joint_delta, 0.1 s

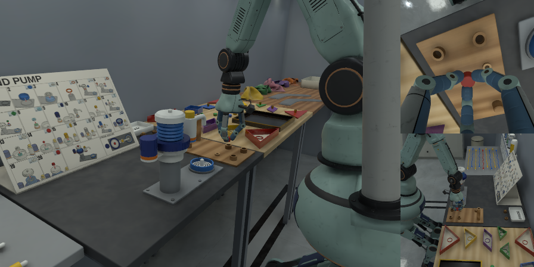R joints 19 17 129 8 25 -67, 323 -123 67, 0 0 -100, 76 65 0, 15, tips 0 -14 146, 14 8 146, -14 8 146. Torso joints 213. Base. Camera -79 701 376, 50 -81 -31, -84 -54 4

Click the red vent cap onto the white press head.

R493421489480591502485t500521487i472485480m527485480 B500500500
